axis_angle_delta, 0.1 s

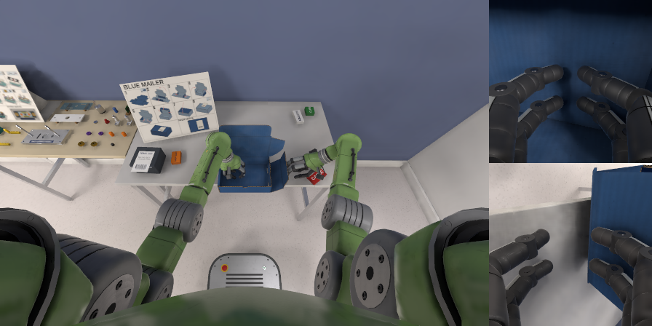R 506 -220 65, 0 64 -77, -1 77 64, 40, tips 18 -28 146, 18 28 146, -18 28 147, -18 -28 146. L 521 36 20, 1 -24 -97, -2 97 -24, 13, tips 18 14 146, 18 -15 147, -18 -15 147, -18 15 147. Base. Head 0 58. Camera 97 -1 792, 53 0 -85, 0 -100 0

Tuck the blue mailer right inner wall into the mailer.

right position: 0.1 3.3 1.6; rotation: -0.99 0.10 0.11 5.0; gripper: 4.0; index: 0.0 0.0 0.0; middle: 0.0 0.0 0.0; ring: 0.0 0.0 0.0
left position: -0.4 0.1 -1.5; rotation: -0.31 0.92 -0.23 0.6; gripper: 2.6; thumb: -0.1 1.3 0.4; index: 0.0 0.0 0.0; middle: 0.0 -0.1 0.0; ring: 0.0 1.2 0.4
base: 0.0 0.0 0.0
head: -0.1 -0.1
